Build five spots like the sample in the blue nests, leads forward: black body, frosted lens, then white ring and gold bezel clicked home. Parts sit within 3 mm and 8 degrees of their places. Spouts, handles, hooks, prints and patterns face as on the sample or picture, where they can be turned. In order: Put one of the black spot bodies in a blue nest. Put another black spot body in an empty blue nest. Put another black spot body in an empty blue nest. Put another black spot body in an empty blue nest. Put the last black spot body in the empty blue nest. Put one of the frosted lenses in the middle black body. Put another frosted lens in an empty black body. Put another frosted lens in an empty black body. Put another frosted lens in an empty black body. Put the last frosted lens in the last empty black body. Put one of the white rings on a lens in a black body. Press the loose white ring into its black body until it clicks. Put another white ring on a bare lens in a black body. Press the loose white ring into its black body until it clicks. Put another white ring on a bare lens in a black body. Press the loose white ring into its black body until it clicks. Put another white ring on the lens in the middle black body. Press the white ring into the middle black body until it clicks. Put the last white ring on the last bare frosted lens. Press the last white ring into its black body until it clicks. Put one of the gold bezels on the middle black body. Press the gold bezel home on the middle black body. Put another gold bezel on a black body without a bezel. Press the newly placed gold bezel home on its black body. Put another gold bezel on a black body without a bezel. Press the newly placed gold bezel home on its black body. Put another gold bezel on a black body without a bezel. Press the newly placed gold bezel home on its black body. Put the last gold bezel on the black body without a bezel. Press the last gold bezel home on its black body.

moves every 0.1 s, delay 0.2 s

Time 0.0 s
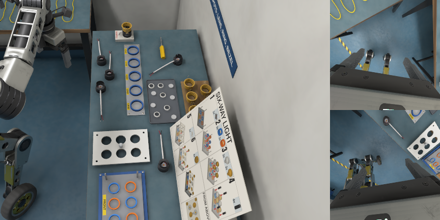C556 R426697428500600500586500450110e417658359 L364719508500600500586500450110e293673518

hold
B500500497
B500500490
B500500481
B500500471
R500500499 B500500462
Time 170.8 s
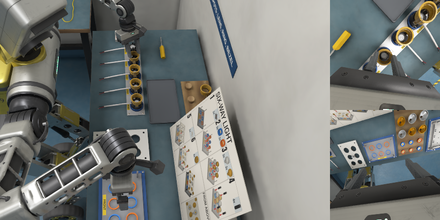C556 R491697321500600500512500401110e431659287 L488755493518596478420501440036e417688540

L503485499
L518478491498499499500
L532481483497499497524
L542491479496498497500
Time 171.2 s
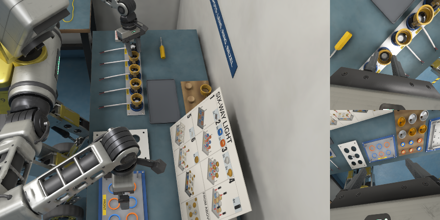C556 R492697321500600500512500401110e431659287 L491750491517596477420500440036e420688540

L547496476496498497500e545497489
L548499475497498497500e545497484
L549500476497499497500e543500482
L548503476496499497500e541502479
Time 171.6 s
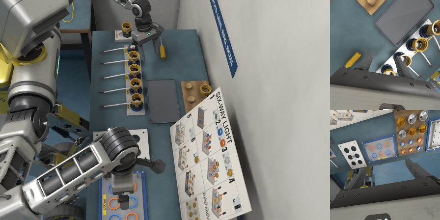C556 R492697321500600500512500401110e431659287 L511747482522594473422500438060e439687536

L548504476496498497500
L548505476497498497500
L548505476497498496500
L548506476497498496500
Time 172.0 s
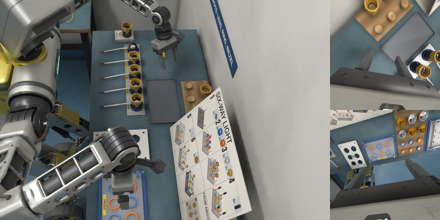C556 R492697321500600500512500401110e431659287 L533749471526591468423499436060e457689525

L548507476497498497500
L548510476496498497500
L546511477496498496500
L537514482497498496500e521511462
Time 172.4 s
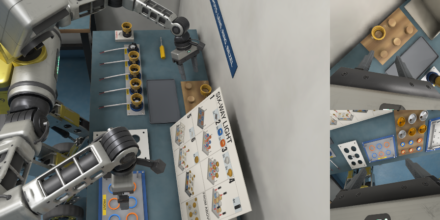C556 R492697321500600500512500401110e431659287 L552751462530589465425499434060e468693514

L527515487498499497500
L515509494498499498500
hold
hold
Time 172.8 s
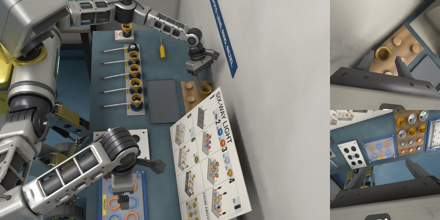C556 R492697321500600500512500401110e431659287 L566757455534586461426499433060e479699496

hold
L501511501501499499500
L502520500500498499500
L501519500
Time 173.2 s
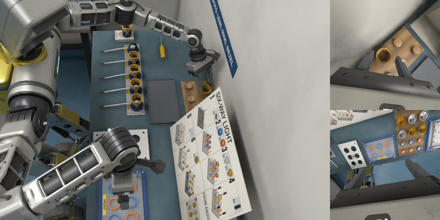C556 R492697321500600500512500401110e431659287 L567759455536585462427500432060e479700496

L501511500
hold
L500501500
L500500500501500500484
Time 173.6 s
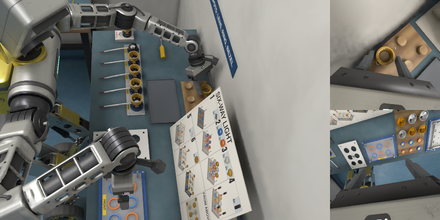C556 R492697321500600500512500401110e431659287 L567765455536585462427500431060e479703494

hold
hold
hold
hold
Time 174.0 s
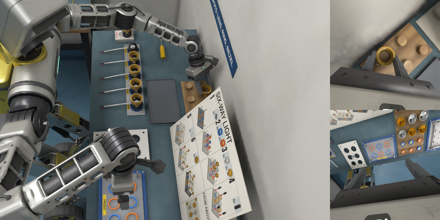C556 R492697321500600500512500401110e431659287 L567765455536585462427500431047e479703494

L500500501500500500496
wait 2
L500500500
L500499500
L500496500
L500493500
L500487500
